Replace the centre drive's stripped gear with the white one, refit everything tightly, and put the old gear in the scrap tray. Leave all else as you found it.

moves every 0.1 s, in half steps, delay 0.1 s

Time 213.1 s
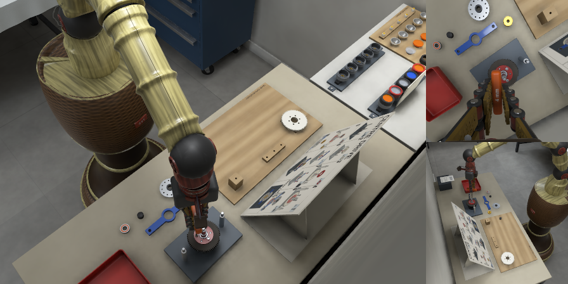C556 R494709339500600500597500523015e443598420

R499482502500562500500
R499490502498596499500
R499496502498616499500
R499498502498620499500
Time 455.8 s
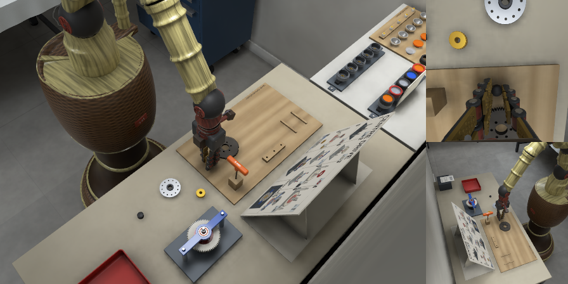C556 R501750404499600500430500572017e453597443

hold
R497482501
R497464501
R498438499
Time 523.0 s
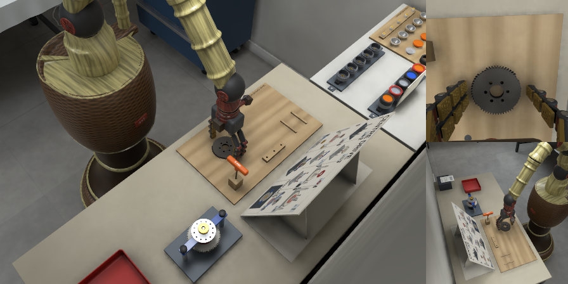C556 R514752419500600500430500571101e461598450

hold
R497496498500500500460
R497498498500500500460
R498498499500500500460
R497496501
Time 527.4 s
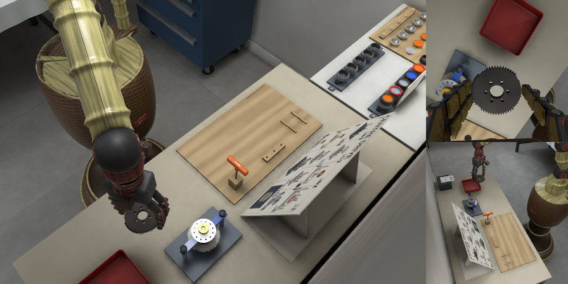C556 R460706334501600501402500520087e426592419

R447558418497482501500
R447560418497484501500
R447562423497484501500
R455564435497486501500
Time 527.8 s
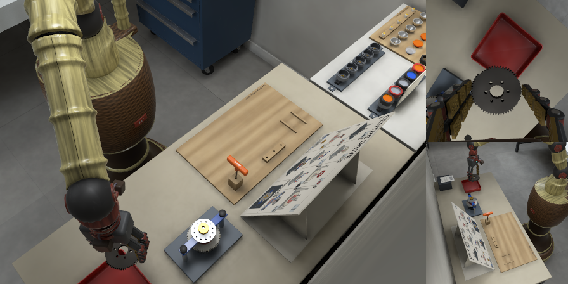C556 R450717319500600501400500510087e425601408

R467566451497490501500
R481564470497494501500
R491558485497496501500
R496544495
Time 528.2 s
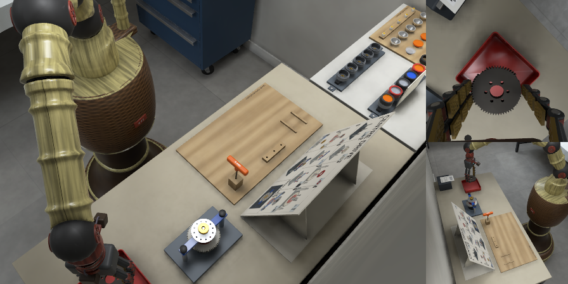C556 R443730308500600501400500502087e423612398

R497530501
R498512503
hold
hold
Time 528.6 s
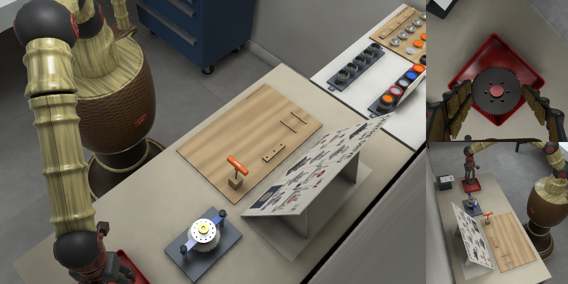C556 R442738306500600500400500501087e423616395

hold
hold
R502498504
R503496507
R501496506
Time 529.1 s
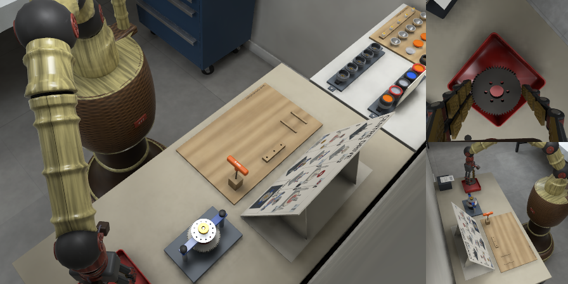C556 R443738307500600500400500501087e423616395

hold
hold
R499510502
R499526502
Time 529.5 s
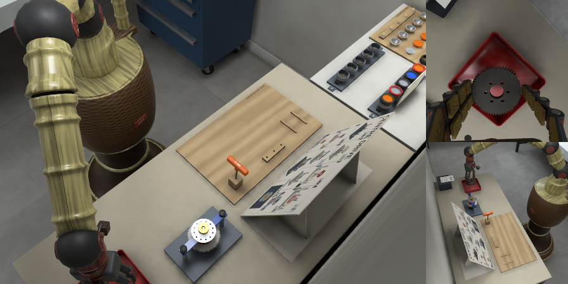C556 R443738307500600500400500501087e423617395

R500538504
R499536502
R501536503
R500536504
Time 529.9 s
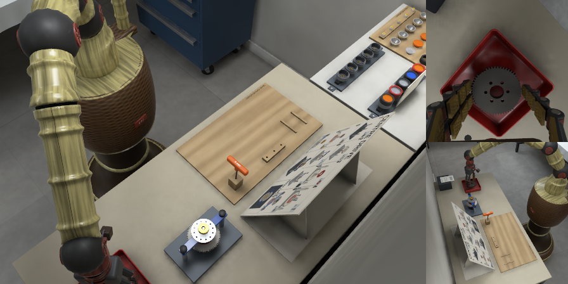C556 R443747307500600501400500501087e424621393

R501530503
R499522502
hold
R498502503
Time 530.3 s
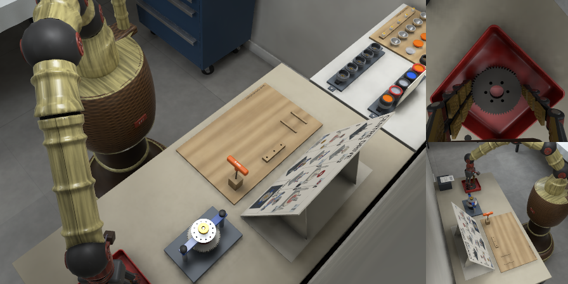C556 R443752307500600500400500501087e424624391

hold
hold
R499496502
hold
hold
hold
R500496504500500500510
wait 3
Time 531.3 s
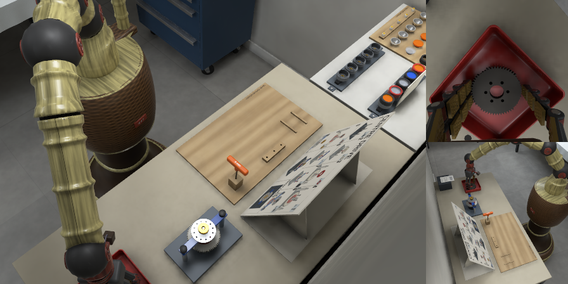C556 R443752307500600500400500501087e424624391

hold
hold
hold
R501486503
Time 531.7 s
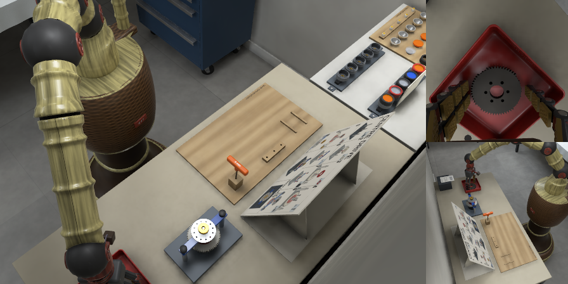C556 R443752307500600500400500501097e424624391

R501474503
R499448502
R498426503
R499408506
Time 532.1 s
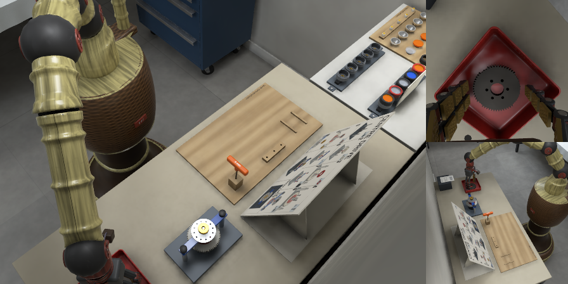C556 R443748307500600501400500501097e424622392

R496404514500500500483
R495400523
R493394531
R492392535
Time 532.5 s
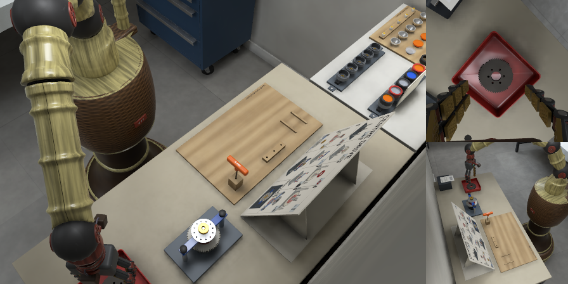C556 R442729309500600500400500501097e422610399

R491392537
R491396537
R492402535
R494416529
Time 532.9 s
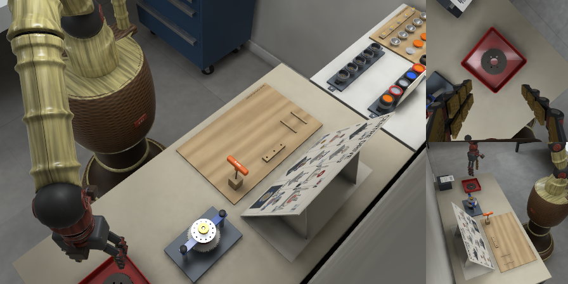C556 R441708316500600499400500501082e420598410

R494432525
R496452518
R497464512
R499480509
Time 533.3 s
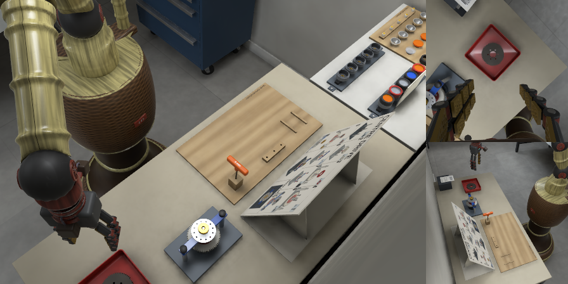C556 R440694321500600500400500501080e418591417

hold
R500496504
hold
hold
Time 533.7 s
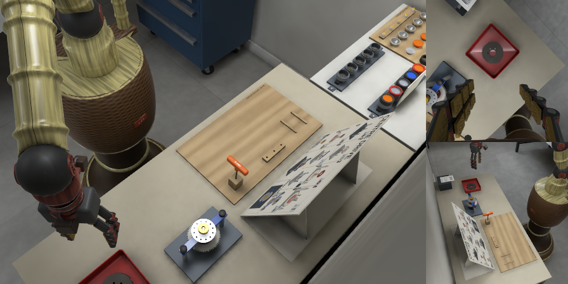C556 R440692321500600500400500501080e418590418

hold
hold
hold
hold
